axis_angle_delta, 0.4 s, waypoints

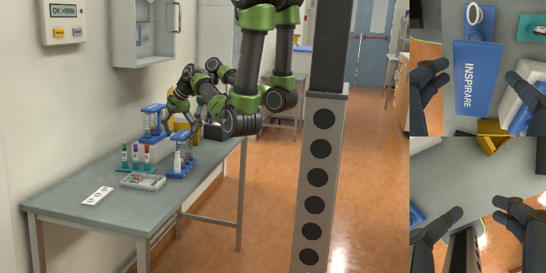R 396 -306 141, 3 -13 -99, -31 -94 11, 39, tips 0 -28 145, 12 27 146, -12 27 146. L 411 -55 150, -5 -3 -100, 100 6 -5, 75, tips 0 46 145, 12 -46 147, -12 -46 147. Base. Camera -166 1354 593, 31 -91 -28, -94 -33 3

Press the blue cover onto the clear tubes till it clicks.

right position: 0.0 0.0 0.0; gripper: 3.9; thumb: 0.0 0.1 0.0; index: 0.0 0.0 0.0; middle: 0.0 0.0 0.0
left position: -2.1 1.7 4.5; gripper: 7.5; thumb: 0.0 0.0 0.0; index: 0.0 0.0 0.0; middle: 0.0 0.0 0.0
base: 0.0 0.0 0.0
